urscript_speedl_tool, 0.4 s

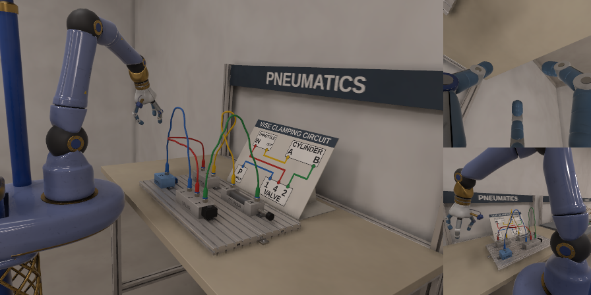R -292 218 1397, 17 91 38, -83 -7 55, 75, tips 0 -45 146, 40 23 146, -39 23 147. Base. Camera 461, 1 23 97, 100 -6 0

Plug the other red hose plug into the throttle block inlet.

speedl(in_tool([0.004, 0.037, -0.013, -0.16, -0.12, 0.07]), a=5)
rq_move(120)
set_thumb([0.000, 0.000, 0.000])
set_index([0.000, 0.000, 0.000])
set_middle([0.000, 0.000, 0.000])
set_base([0.000, 0.000, 0.000])
